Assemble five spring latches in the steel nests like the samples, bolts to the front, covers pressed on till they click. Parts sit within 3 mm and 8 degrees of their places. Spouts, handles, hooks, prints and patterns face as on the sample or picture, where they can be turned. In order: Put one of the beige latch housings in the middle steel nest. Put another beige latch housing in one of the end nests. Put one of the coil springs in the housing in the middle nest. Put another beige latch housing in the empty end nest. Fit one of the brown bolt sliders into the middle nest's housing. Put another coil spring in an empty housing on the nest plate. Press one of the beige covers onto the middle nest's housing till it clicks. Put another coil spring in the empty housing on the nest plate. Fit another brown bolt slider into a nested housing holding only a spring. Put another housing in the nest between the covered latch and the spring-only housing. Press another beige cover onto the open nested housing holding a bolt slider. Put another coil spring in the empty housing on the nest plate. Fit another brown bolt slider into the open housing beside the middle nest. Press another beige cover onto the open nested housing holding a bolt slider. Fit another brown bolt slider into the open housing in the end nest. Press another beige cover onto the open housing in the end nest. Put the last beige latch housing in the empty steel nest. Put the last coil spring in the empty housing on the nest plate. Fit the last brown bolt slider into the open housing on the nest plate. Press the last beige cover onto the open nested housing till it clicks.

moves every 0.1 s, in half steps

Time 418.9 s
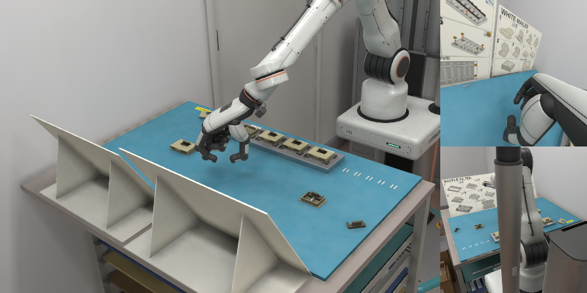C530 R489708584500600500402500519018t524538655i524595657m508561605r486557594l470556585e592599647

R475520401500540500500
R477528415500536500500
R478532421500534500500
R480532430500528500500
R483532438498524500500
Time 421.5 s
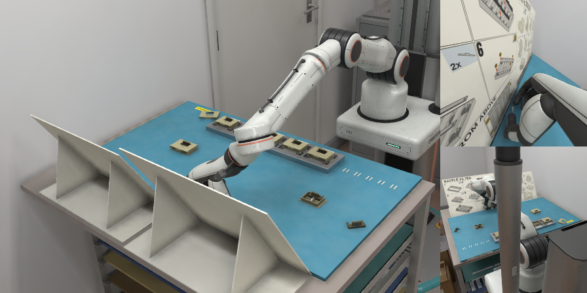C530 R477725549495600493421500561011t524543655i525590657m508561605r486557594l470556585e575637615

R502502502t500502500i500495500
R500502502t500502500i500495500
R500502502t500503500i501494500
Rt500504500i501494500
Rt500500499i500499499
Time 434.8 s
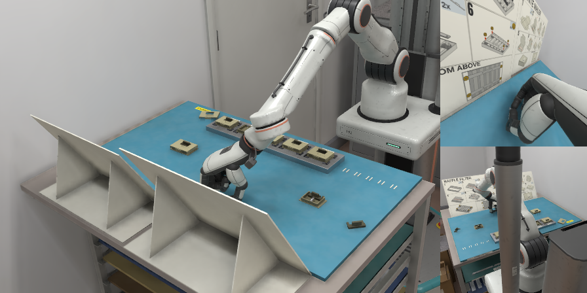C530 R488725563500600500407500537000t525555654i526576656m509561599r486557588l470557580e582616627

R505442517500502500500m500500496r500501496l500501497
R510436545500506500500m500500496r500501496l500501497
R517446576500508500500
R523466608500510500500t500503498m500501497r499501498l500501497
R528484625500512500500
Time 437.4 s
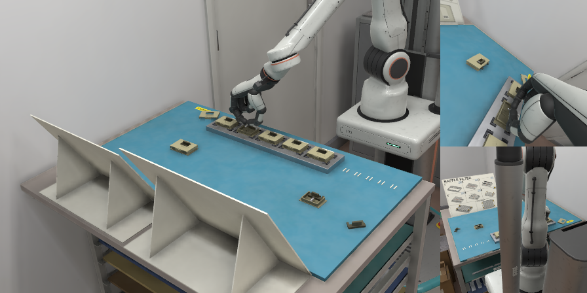C530 R510716658500600500425500566000t524555654i527576657m510564592r486560581l469559574e613588672

hold
R501502496
R502506489
R502510489
R501514494
R502512498
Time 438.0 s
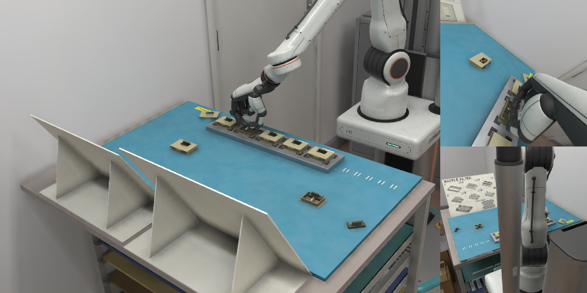C530 R510717656500600500425500566000t524555654i527576657m510564592r486560581l469559574e611588671

R500506500
R500502500
R500500498
R497500496t502503499r500501500
R497500496
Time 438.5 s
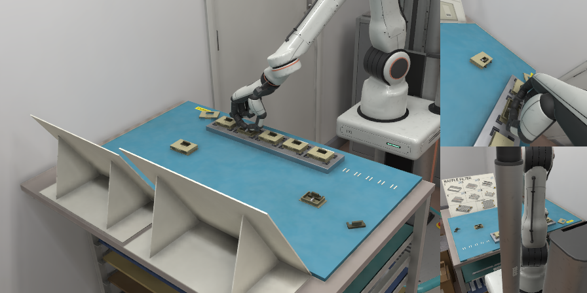C530 R510719656500600500425500566000t525555654i527576657m510564592r486560581l469559574e610588670

R497500496
Rt500503499
R498498498t500501500i500499500
Rt500499500i500501500
Rt500498500i500502500
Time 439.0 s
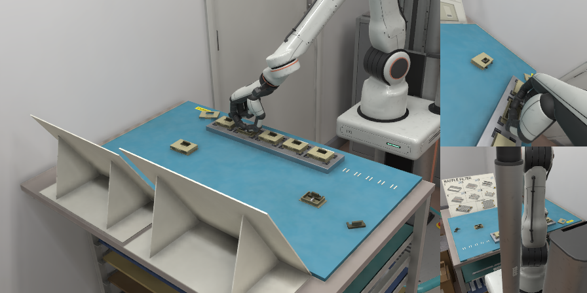C530 R509719655500600500425500566000t526554655i527576657m510564592r486560581l469559574e609589670

R502498500t500498500i500502500
R502494500t499495500i499507500m500499505r500498503l501498503
R502492502t499496500m500499508r500498506l501497504
R503486506i499504500m499500508r500499506l500499503
R506480511m499499507r500500505l501497504
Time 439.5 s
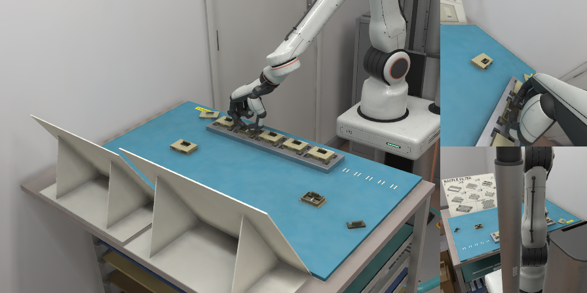C530 R509717655500600500425500566002t525549655i526584657m509562599r486558587l469557577e611588671

R509478517m500499505r500501504l501498504
R510480523m500500503r500500503l501498504
R508486523m500500502r500500503
R505490517r500499502l500501502
R504496510m500500501r500499502
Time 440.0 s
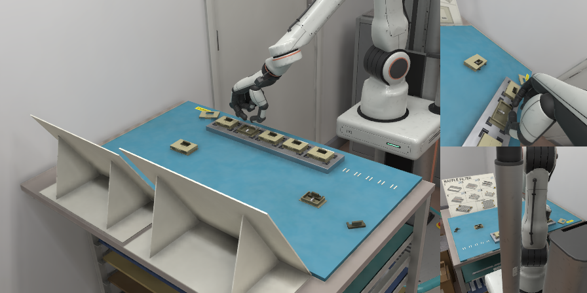C530 R511713660500600500425500566002t524549655i526584657m509561604r486558592l470554582e617587674

Rl500501502
hold
hold
R503498493t500495500i499506500
R509498480500496502500t500493500i499507500
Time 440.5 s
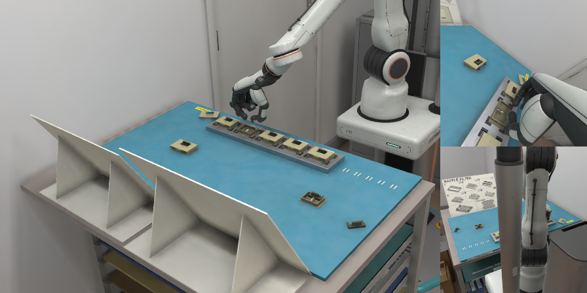C530 R512713659500600500425500566007t524546655i525587657m509562605r486557594l469555585e617587674

R522500454500490502500
R536502425500486500500
R547502398500482500500
R555504383500478500500
R558504378500478498500
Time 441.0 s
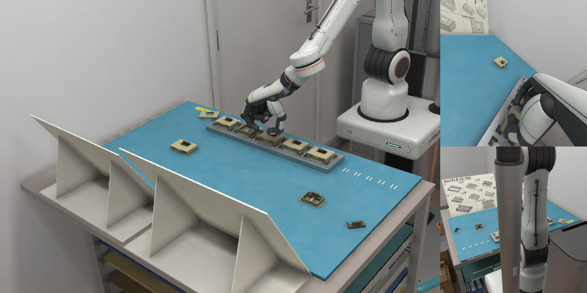C530 R523713635498600502415498553013t524542655i525591657m509562605r486557594l469555585e619587673

R558504376497478496500
R560504374497476496500
R560502376498476498500
R558502376498476498500
R558502376497476496500
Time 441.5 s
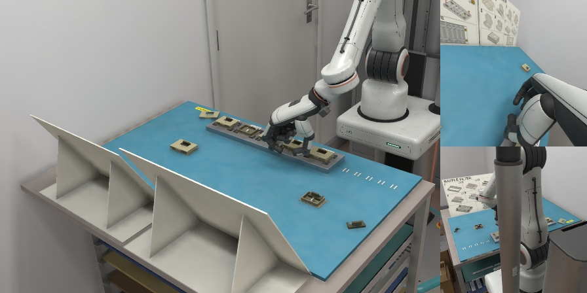C530 R538714601498600502406497534013t524542655i525591657m509562605r486557594l469555585e617588665

R558504376497476496500
R558504376498476498500
R558502376498476498500
R558502376495476497500
R558502376495476497500
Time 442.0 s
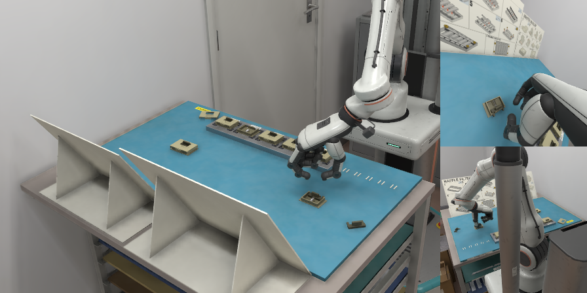C530 R554715568498600502401498513013t524542655i525591657m509562605r486557594l469555585e616592650

R558502376498476498500
R558504378498476498500
R557504381496476499500
R549504394496480499500
R540502412496484499500
